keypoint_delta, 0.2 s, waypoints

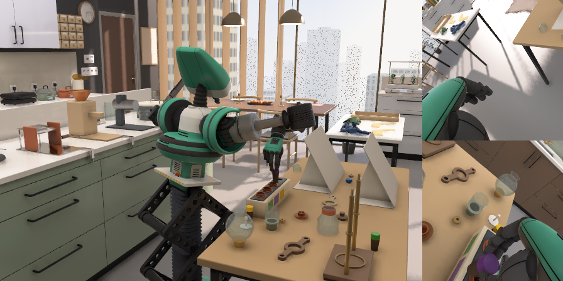R 284 507 1731, 0 100 -1, -43 -1 -90, 22, tips 15 28 124, 24 65 125, 6 66 125, -10 42 56, -22 42 51. L -7 295 2385, 0 100 0, -82 0 -57, 96, tips 15 12 123, 21 -106 124, 4 -106 125, -13 -107 122, -28 -104 102. Base. Camera 1470, 0 21 98, 100 0 0

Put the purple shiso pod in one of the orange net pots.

R471509511490501486503501513t502516495i499491498m501492497r500500500l500500500 L500500500
